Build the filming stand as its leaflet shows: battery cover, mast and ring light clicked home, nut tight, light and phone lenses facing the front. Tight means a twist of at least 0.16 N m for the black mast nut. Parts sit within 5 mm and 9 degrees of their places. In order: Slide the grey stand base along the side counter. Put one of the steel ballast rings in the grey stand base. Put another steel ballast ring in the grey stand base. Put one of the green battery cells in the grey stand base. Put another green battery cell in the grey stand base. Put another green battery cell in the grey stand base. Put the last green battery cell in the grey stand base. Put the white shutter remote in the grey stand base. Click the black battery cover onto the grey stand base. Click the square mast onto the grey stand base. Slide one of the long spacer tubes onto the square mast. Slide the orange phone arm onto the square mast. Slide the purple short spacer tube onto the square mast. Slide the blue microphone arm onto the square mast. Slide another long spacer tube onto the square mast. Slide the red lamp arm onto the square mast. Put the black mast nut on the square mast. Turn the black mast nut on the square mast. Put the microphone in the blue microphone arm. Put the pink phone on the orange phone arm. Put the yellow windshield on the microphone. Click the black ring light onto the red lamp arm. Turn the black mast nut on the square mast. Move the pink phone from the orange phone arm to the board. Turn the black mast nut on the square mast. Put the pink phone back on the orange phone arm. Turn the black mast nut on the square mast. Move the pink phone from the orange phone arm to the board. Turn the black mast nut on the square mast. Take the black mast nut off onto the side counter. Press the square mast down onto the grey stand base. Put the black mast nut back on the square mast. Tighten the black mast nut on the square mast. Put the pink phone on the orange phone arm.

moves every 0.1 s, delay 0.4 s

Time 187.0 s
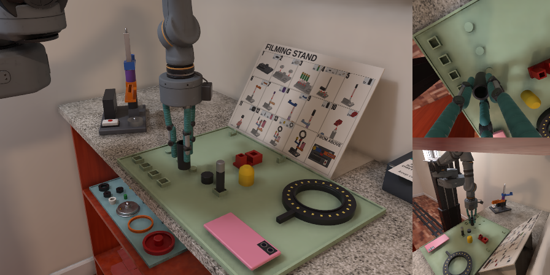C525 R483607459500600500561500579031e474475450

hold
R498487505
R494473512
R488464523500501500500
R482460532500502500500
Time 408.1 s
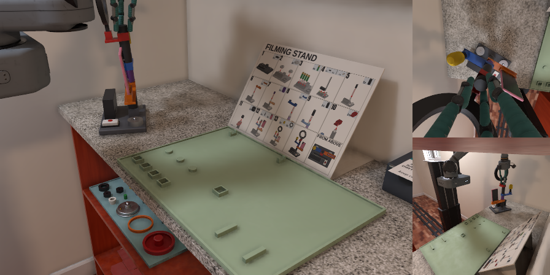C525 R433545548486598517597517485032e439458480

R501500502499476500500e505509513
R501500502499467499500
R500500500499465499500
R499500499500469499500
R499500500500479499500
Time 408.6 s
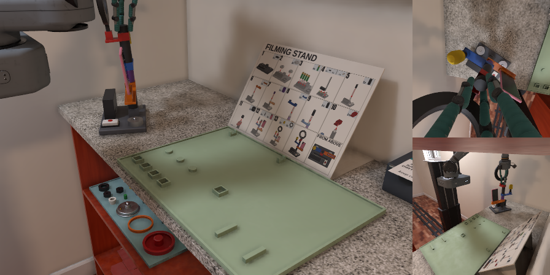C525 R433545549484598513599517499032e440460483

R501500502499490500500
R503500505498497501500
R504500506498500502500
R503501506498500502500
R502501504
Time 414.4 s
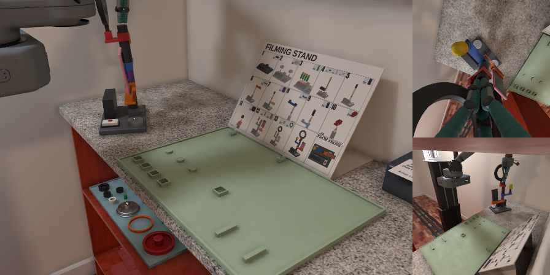C525 R433540549489599499598511517002e436460492

R499505500
R500506501
R501506502
R503506503
R504506505
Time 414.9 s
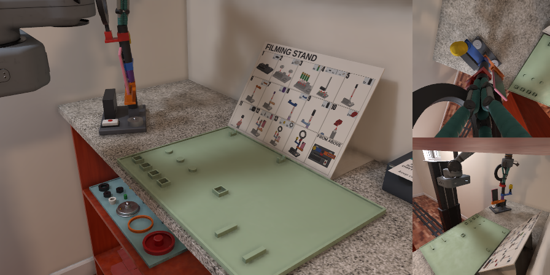C525 R433542549490599499598510517002e436460492

R504506506
R504506505
R503506504
R502506503
hold
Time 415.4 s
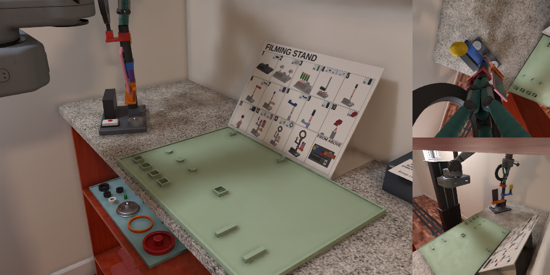C525 R434542550490599499598510517002e437461494

hold
hold
R500507501
R500508502
R500510501
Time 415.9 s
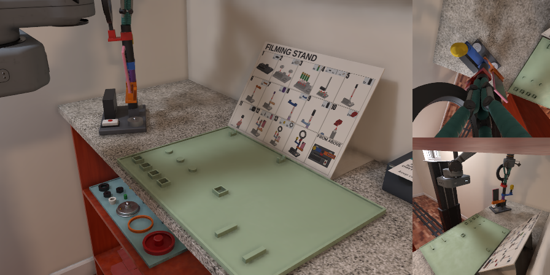C525 R435542552490599499598510517002e437462495

R500513501
R500515500
R500518500
R500521500
R499524501
R499524501
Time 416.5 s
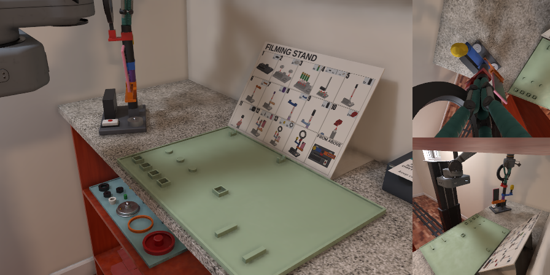C525 R435542552491600500598509517002e437462495

R502503505500500500500
R502503505
hold
hold
hold
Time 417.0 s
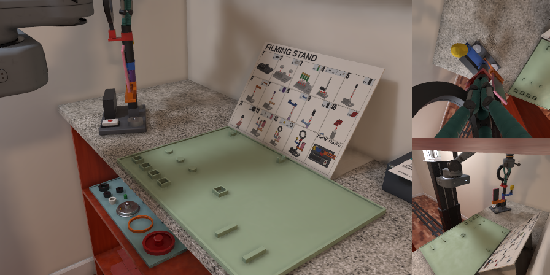C525 R436542553493600501598507517002e436462495

hold
R500500501499497502500
R500497500500494503540
R500494499501489505500
R499493497501485506500
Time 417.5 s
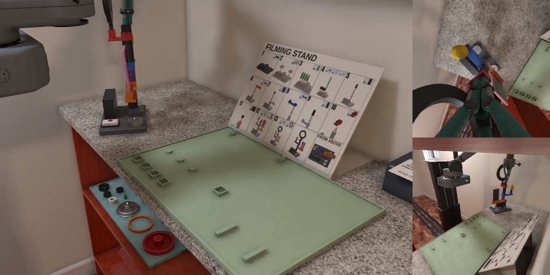C525 R435542553492600501598508517002e437462495

R499496497502483507500
R499499498502483507500
R500500499501489505500
hold
hold
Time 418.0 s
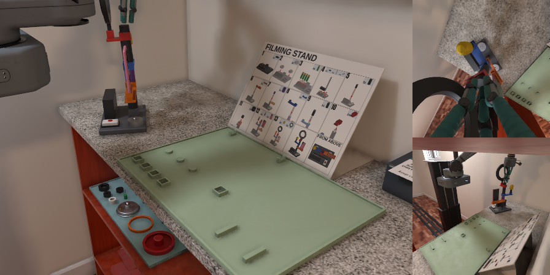C525 R435540552481598500590517541029e440462495

hold
hold
hold
R497500493502500498500
R493501487505500497500
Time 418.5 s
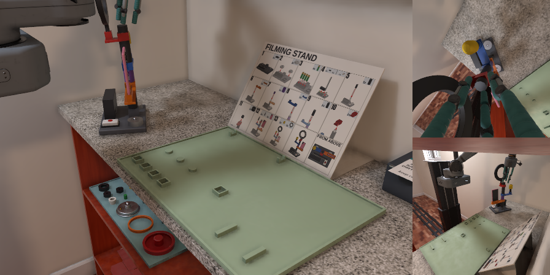C525 R435540552478598499586520547042e441462495

R493503488
R497507494502500499500
R500511501
R501511503
R500507501
R500504499
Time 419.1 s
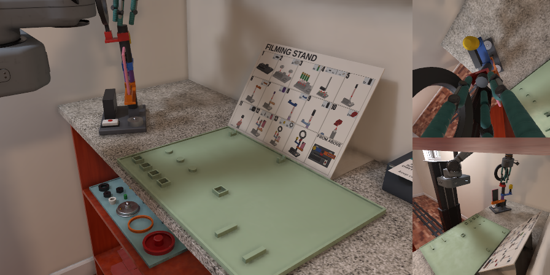C525 R433541548481598504587515548042e440459488

hold
hold
hold
R500500500500500500481
R500500500
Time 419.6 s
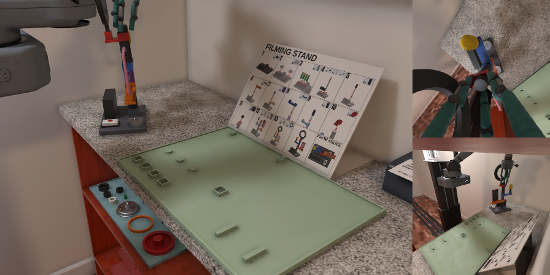C525 R433545548481598504587515548042e440460489

hold
hold
hold
hold
hold
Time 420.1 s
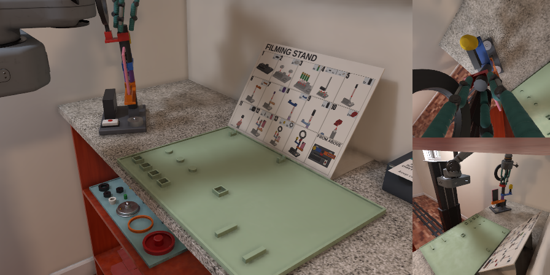C525 R433545548481598504587515548033e440460489

hold
R501500501499500500500
R502500504498500501500
R504499506498500502500
R504499507497500502500
R503497506
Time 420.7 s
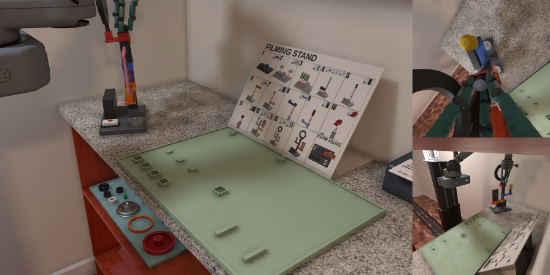C525 R433545549482598504587515548032e440460489

R501495503499500501500
R501491501
R500487500
R500485499
R500484500
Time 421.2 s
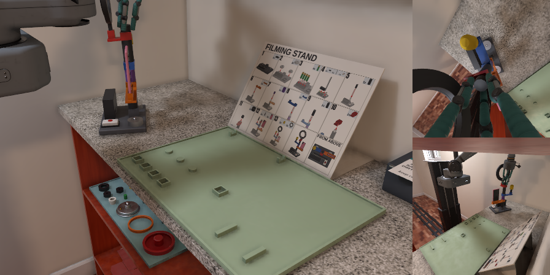C525 R435545552479598499586519547032e441463495

R500488500
R499493500
hold
hold
hold
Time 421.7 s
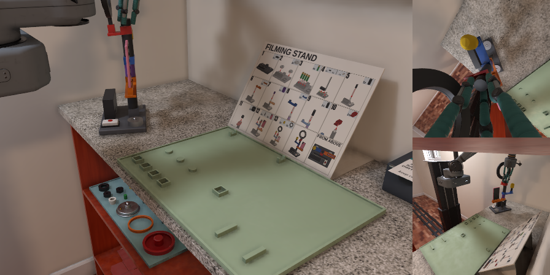C525 R435539552479598499586519547031e441461495

hold
R500500499
R500503499
R500506499
R500507499
R500507499
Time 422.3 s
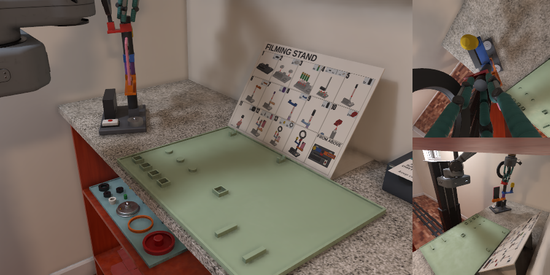C525 R435539552479598499586519547031e441461495

R500507499500500501500
R500506499
R499505499
R499505499
R499507500
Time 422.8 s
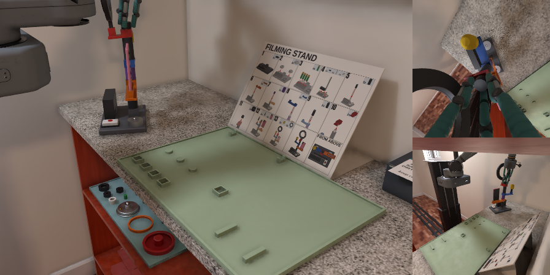C525 R435544552479598499586519547031e441463495

R500510500
R500512500
R501514500
R501514500
hold
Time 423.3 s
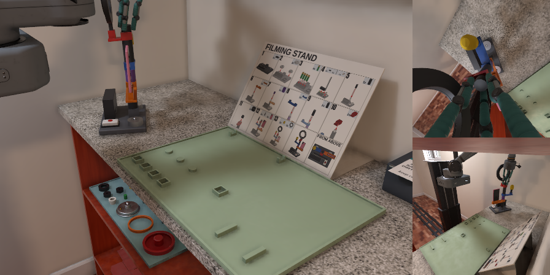C525 R435545552479598500586519547032e441463495

hold
R501515500
R501516499
R501517499
R501518499
R501518500
hold
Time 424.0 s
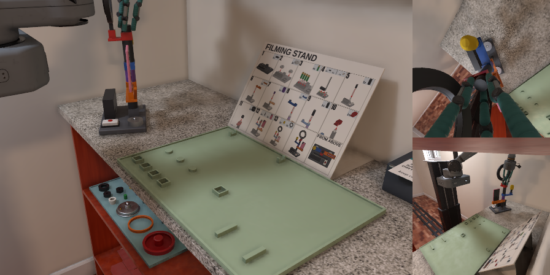C525 R435545552478598501586519547032e442463495

hold
hold
R500512499
R500508499
R500504499
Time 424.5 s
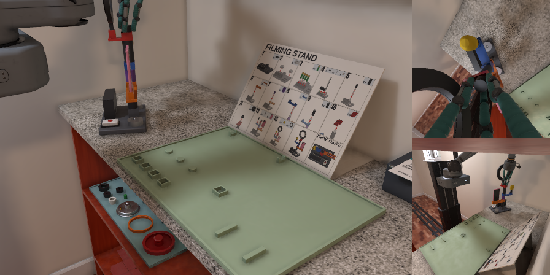C525 R435546552478598501586518547031e442464495

R500501499
R500499498
R500500498498500500515
hold
hold
hold
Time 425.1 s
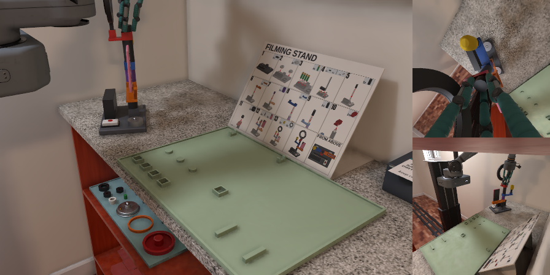C525 R435546552479598500586519547031e441463495

hold
hold
hold
R498498498500505498500
R497495496499510496500e495497493
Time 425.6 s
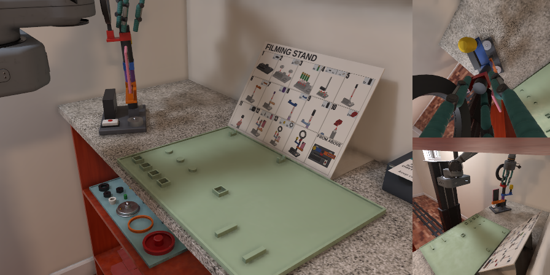C525 R435546552479598499586519547047e441463495

R496491495498513495500
R496489495497514495500
R495490495497514495500
R495493496497513495500
R498496497498508497500
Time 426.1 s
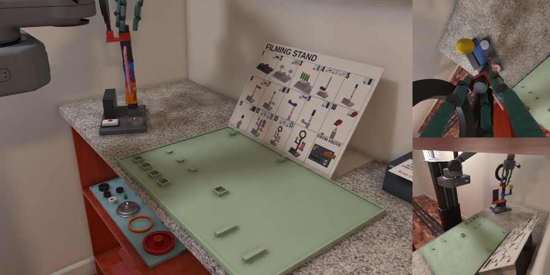C525 R434544550483599500592516535047e439462493

R500499498499503499500
hold
R500501500500500500460
R500501500500500500460
R500500500500500500460
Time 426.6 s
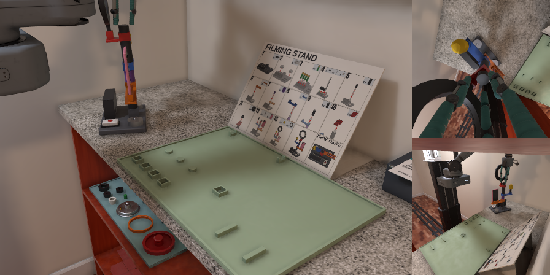C525 R433540548490599499598510517047e436459491

R500500500500500500460
hold
hold
hold
hold
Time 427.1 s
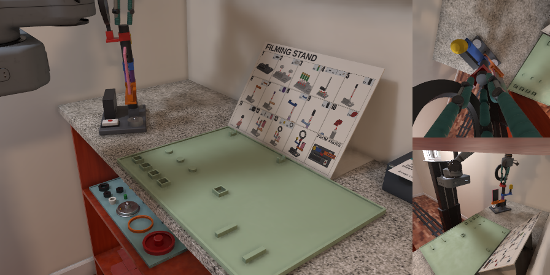C525 R433540548490599499598510517024e436459491

hold
R500502500
R500505500
R500506500
R500505500
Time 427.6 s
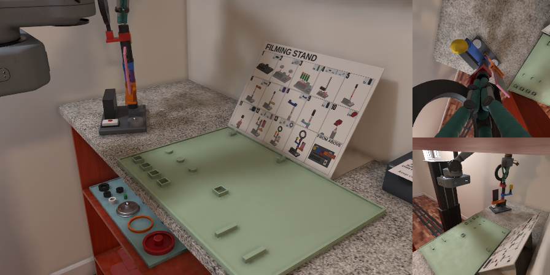C525 R433541548490599499598510517002e436459491

R500505500
R500506501
R501506502
R502506504
R503506506
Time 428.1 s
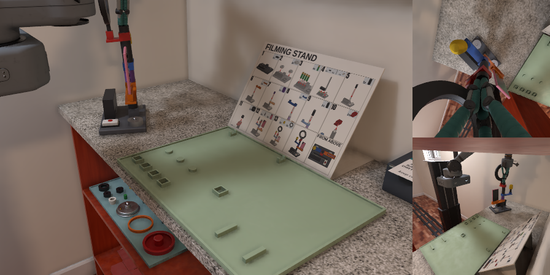C525 R433542548490600499598510517002e436460491

R504506507
R504506506
R503506505
hold
hold
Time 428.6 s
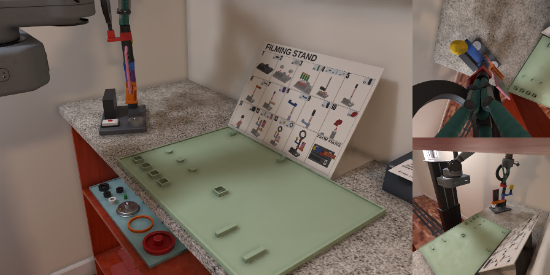C525 R434542550490600499598510517002e437461493

R501506501
hold
hold
hold
R498506500
R496506499
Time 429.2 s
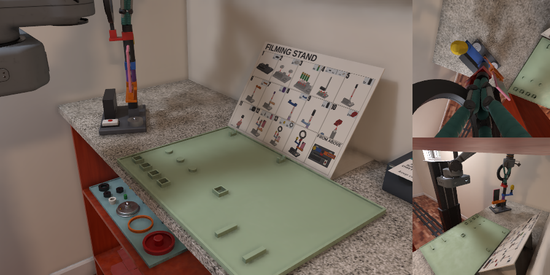C525 R435542551490600499598510517002e437461495

R497507499499499501500
hold
R500510500
R500513500
R500515500
R500518500
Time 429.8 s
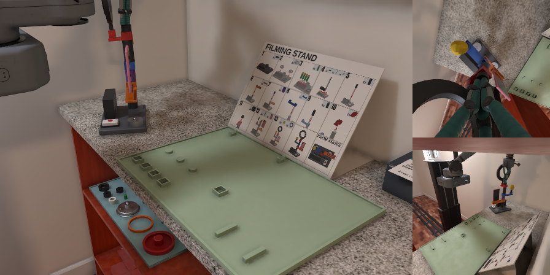C525 R434542551490600499598510517002e436461494

R500520501
R500522501
hold
R500522500
hold
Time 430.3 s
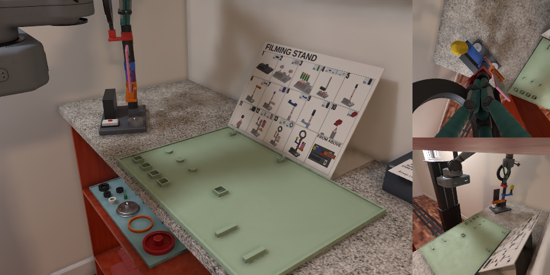C525 R434542551491600500598509518002e436461494

hold
R500522499
hold
R499521499
R499519499
R499516500
R500513500
R500509500
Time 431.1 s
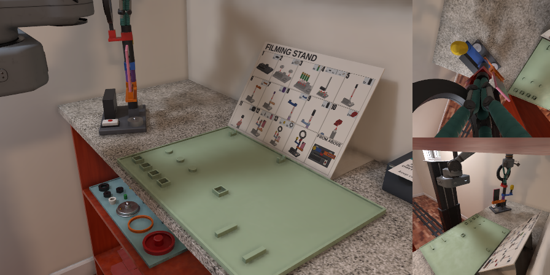C525 R434542551491600501598508518002e436461494

R500506500
R500504500
R500501500
R500500499
R500498500
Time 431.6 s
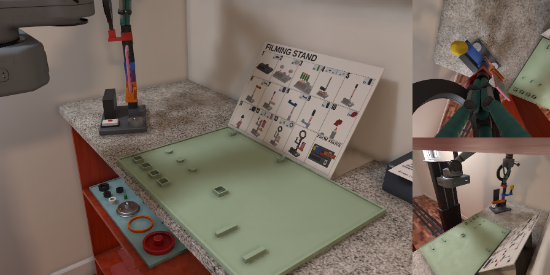C525 R434542551491600499598509518002e436461494

R500496500
R500494500
hold
hold
hold
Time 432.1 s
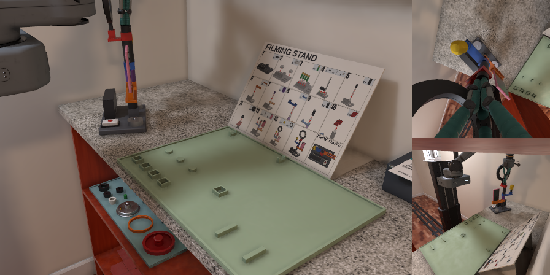C525 R434541551489599498598511518002e437460494

hold
hold
hold
R503498492
R507496484
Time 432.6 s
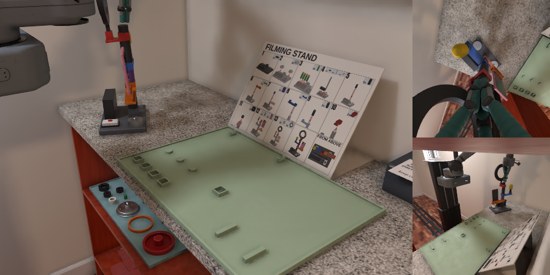C525 R434540551489599498598511518002e436460494

R508494479500499500500
R507494479500497499500
R506494480499492498500
R505493479498487497500
R505491475498481495500
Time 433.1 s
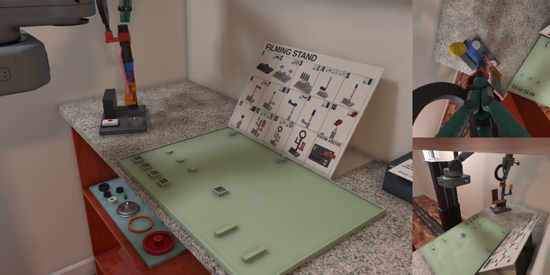C525 R436539546490599499598510518002e438457488

R504489470498476494500
R502487468498473493500
R498486469497472493500
R495488472496472492500
R492490475495471491500
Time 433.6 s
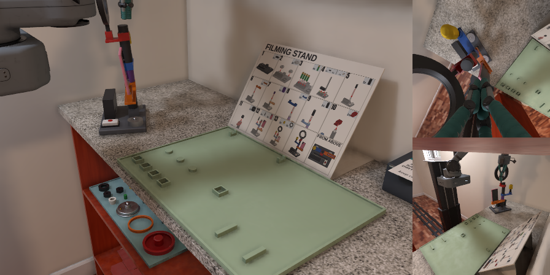C525 R439535534496600496591505541002e437450478

R488494477494471490500
R484498480494472490500
R481504486494473489500
R481510491494474488500
R483515497494474486500
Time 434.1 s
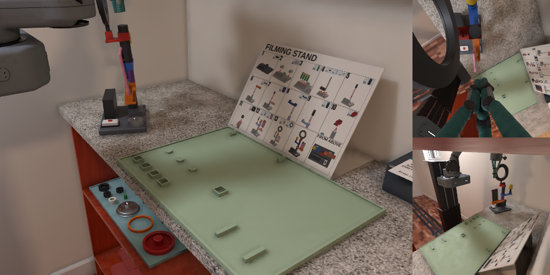C525 R437529518514599494558497581002e430443465

R486518501494475486500
R488520503493476485500e473513515
R490521504492477483540
R493521505492478482540
R494521507491479481540
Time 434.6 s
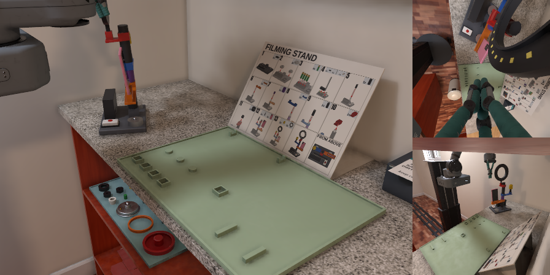C525 R428533513540592497511499599002e419443466

R495522508490481479540
R495522508490482478540
R496522508490484477540
R497521507489487477540
R498522508488489476540
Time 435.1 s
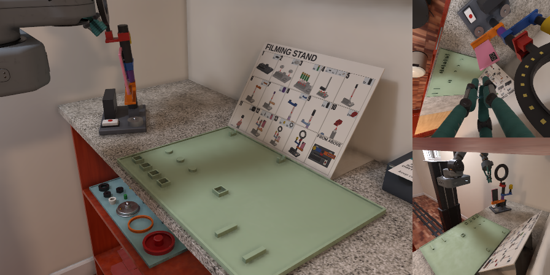C525 R424544515568573505473518594021e399454478

R499523509487490475540
R499525510487492475540
R499525510487495475540
R499526510487497475535
R500527511487499477500
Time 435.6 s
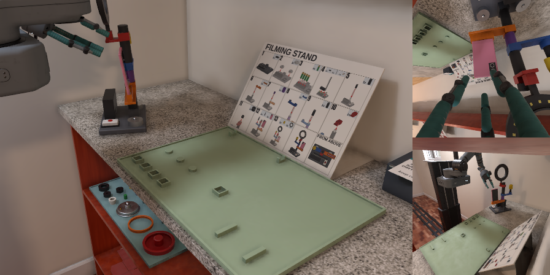C525 R422556520591539513466552578065e374479493

R501525509491499485500
R501520507495499493500
R501511503498499498500
R501504501
hold
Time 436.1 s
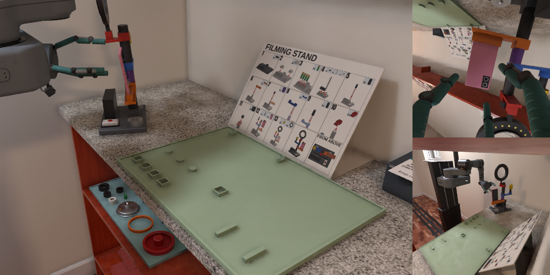C525 R422571526599497514494580559114e359516507

hold
R504500501500500498500
R510501502501500496500
R517501504501500496500
R522499504500500496500
